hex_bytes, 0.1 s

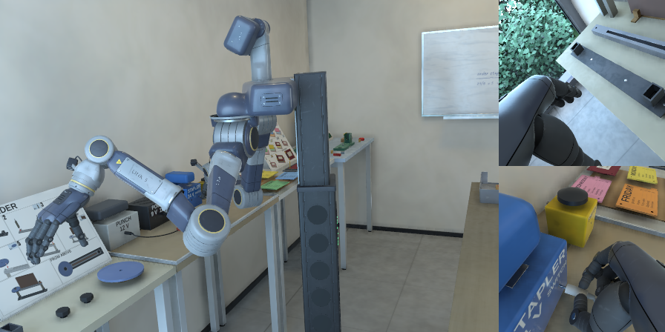R -249 576 2145, -47 85 21, 41 0 91, 1, tips 17 34 106, 19 56 108, 6 44 63, -10 43 56, -22 42 51. L -453 368 1017, -7 100 2, 70 4 71, 96, tips 15 12 123, 21 -106 124, 4 -106 125, -13 -107 122, -28 -104 102. Base. Camera 610, -1 20 98, 100 7 0

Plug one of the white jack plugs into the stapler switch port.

808801805800800800FEE7FD8197F48027F37F9800800800800800800800800800800800800800800800000800800800800800800800800800800800800800800800800800800
